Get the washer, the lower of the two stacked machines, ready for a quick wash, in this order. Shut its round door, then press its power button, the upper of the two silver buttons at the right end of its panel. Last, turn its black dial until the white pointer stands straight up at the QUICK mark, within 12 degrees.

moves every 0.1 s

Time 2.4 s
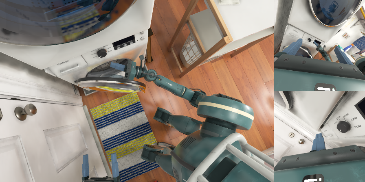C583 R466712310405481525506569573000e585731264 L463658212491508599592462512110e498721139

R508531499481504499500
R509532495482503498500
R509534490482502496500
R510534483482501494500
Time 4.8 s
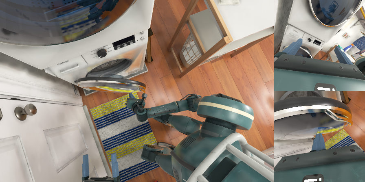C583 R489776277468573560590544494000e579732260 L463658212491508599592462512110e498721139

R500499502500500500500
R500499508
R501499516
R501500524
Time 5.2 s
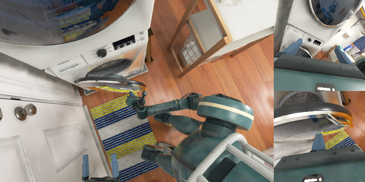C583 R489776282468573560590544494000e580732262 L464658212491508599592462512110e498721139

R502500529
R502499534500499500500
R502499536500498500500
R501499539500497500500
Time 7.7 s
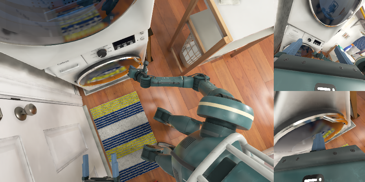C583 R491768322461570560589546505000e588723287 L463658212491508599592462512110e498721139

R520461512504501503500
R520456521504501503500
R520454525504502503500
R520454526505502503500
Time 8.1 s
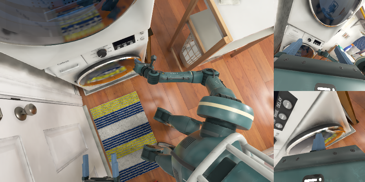C583 R500751329459565564587549506000e598717293 L463658212491508599592462512110e498721139

R520454527505502502500e520481517
R520454526504501502500e519480516
R519455525504501503500
R517459523504501503500
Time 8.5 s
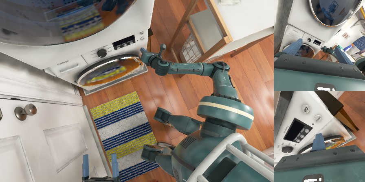C583 R508731340457559569585552508000e606709300 L464658212491508599592462512110e498721139

R513468518504501502500
R509479512
R505490506501501500500
hold
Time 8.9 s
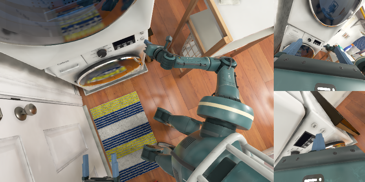C583 R512721346457556571584553509000e610703304 L464658212491508599592462512110e498721139

hold
hold
R497502508
R494503516
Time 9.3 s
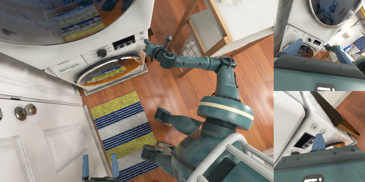C583 R512722348458556572584553509000e609703304 L464658212491508599592462512110e498721139

R491504521500500501500
R491504521
R492504518
R495503513
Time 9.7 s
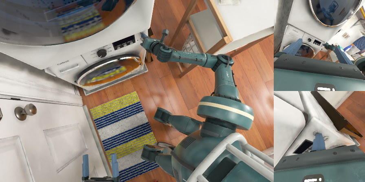C583 R508723356457555571584554509000e606702306 L464658212491508599592462512110e498721139

R498502507
hold
hold
R501499498
R504497490
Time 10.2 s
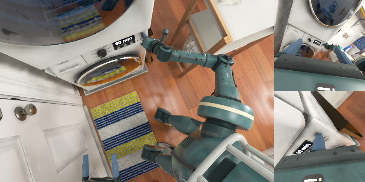C583 R509723356457555571584554509000e606702307 L463658212491508599592462512110e498721139

R507494478501500499500
R506493470502500497510
R499495473504498495508
R490497480506497493513e486505502
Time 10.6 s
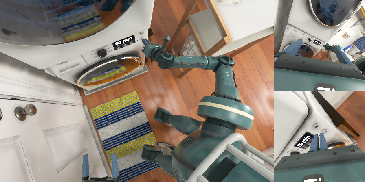C583 R510721346458555573586550511010e607703305 L464658212491508599592462512110e498721139

R482500485508496490500e475507504
R476502487509495488512
R473503489510494486500
R472502489511494486508
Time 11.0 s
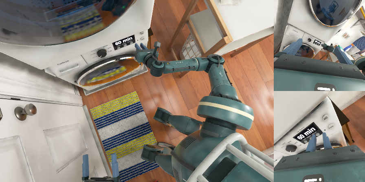C583 R501721340462552577592533523023e595706308 L464658212491508599592462512110e498721139

R473502489511494486500
R474503488511494487508
R474503489511494487500
R474502489510495486508
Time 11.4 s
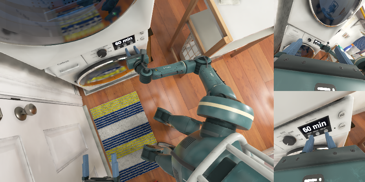C583 R489722335465546582593509534038e581709307 L464658212491508599592462512110e498721139

R474502489510495486500
R474502488511494486508
R473502488511494487500
R473501489511494487508
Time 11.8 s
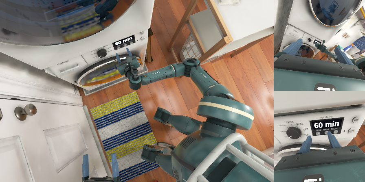C583 R478723331468540586590484541054e568710304 L464658212491508599592462512110e498721139

R473502489510494487500
R473502488510494486508
R473502487510494486500
R473501488511494487507
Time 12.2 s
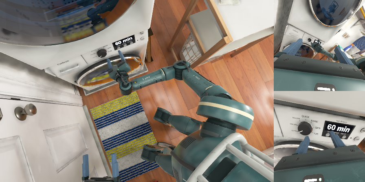C583 R467724326468533589580460544070e556709301 L463658212491508599592462512110e498721139

R473502488510494487500
R474502489509495488503
R480501491507496491500
R487501494505497494500
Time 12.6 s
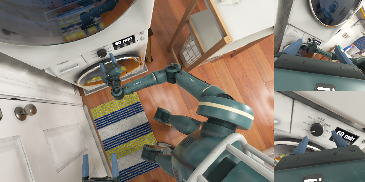C583 R456724322466527590569441543080e546708297 L463658212491508599592462512110e498721139

hold
R498500499
hold
R500500500
R500501501
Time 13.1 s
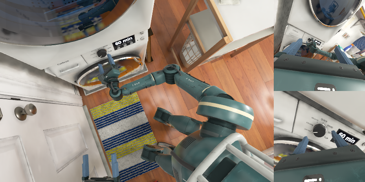C583 R455724321466526590567439543080e544708296 L463658212491508599592462512110e498721139

R498502507
R495504513499499499500
R492505518
R492505520499499499500
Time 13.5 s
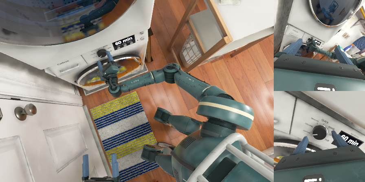C583 R452726327465527590566439544080e544707297 L464658212491508599592462512110e498721139

R493505517
R495504513
R497502507
hold
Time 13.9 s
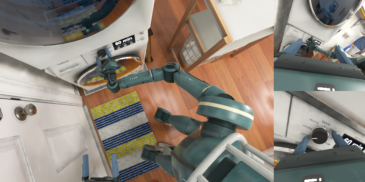C583 R450727331465527590565438544080e543705297 L464658212491508599592462512110e498721139

hold
R500500500500500500460
R500500500500500500460
R500500500500500500460
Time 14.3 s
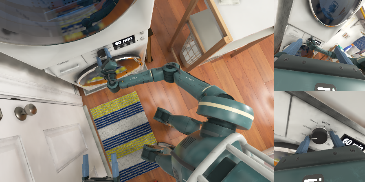C583 R450727331465527590565439544064e543705297 L464658212491508599592462512110e498721139

R500500500500500500460
R500500500500500500460
R500501499500499500490
R500501499499500502490
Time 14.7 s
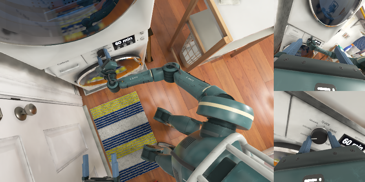C583 R451727332465527590565439544054e543705297 L463658212491508599592462512110e498721139

R500501499496502509490
R500501499493505518500
R500501499488509530500
R500501499484511539500
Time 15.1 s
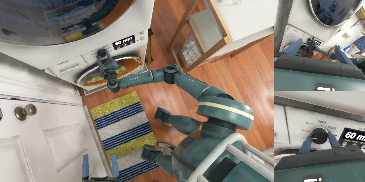C583 R451727332465527590584467543054e544707296 L464658212491508599592462512110e498721139

R500501499482513543500
R500501499482513543500
R500501499482513544500
R500501499482513544500
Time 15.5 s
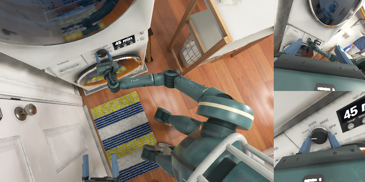C583 R451727332465527590591533526054e545712291 L464658212491508599592462512110e498721139

R500501499482513544500
R500501499481513544500
R500501499482513544500
R500501499482513542500
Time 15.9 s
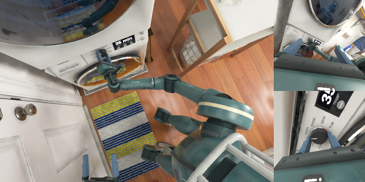C583 R451727332465526590555583497054e545716285 L464658212491508599592462512110e498721139

R500501499485510535500
R500501500489508526500
R500501500493504514500
hold
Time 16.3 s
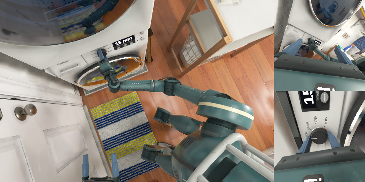C583 R451727332465526590526595482054e545718281 L464658212491508599592462512110e498721139

hold
R500501500499500500514
hold
hold
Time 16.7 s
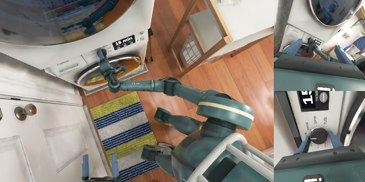C583 R451728331465527590525595482067e545718281 L463658212491508599592462512110e498721139

hold
R500499499500500499506
R502498493
R506495485500500500515
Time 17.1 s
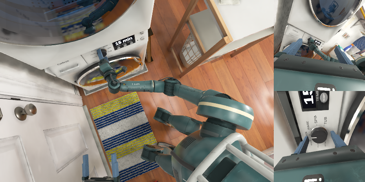C583 R451727329465527590526595482079e545718281 L463658212491508599592462512110e498721139

R511492473
R514489464500500500521
R516488459
R516488461500500500512
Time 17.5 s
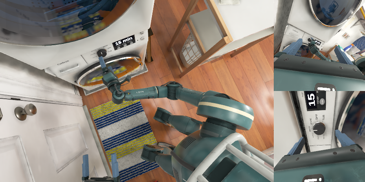C583 R457722314464527589526595481108e549722276 L463658212491508599592462512110e498721139

R513490469
R509494479
R504497490
hold
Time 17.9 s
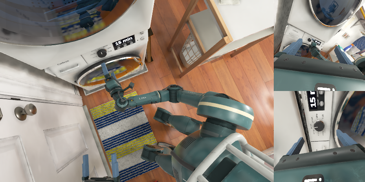C583 R460720307464527589526595481110e551724272 L464658212491508599592462512110e498721139

hold
R500500500
hold
hold
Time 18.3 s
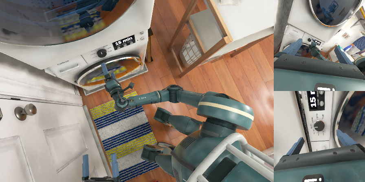C583 R460720307464527589526595481110e551724272 L464658212491508599592462512110e498721139

hold
hold
hold
hold
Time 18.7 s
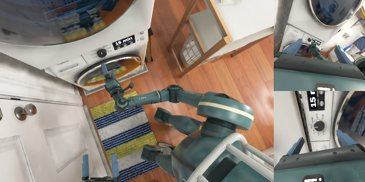C583 R460720307464527589526595481110e551724272 L464658212491508599592462512110e498721139

done
